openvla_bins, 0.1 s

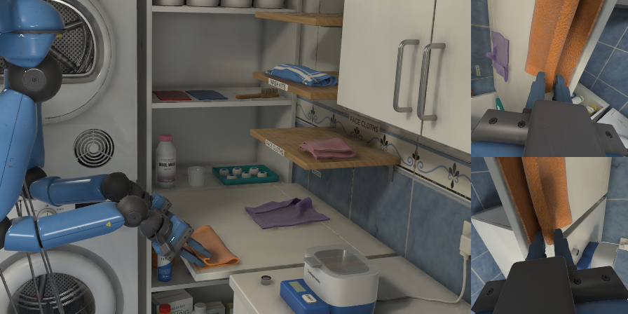R -83 251 1610, 72 55 43, 60 -80 2, 18. L -155 202 1794, 72 56 41, -59 80 -4, 18. Base. Camera 677, 3 -97 -25

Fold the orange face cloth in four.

126 127 126 128 128 128 50 126 127 127 128 128 128 48 128 128 128
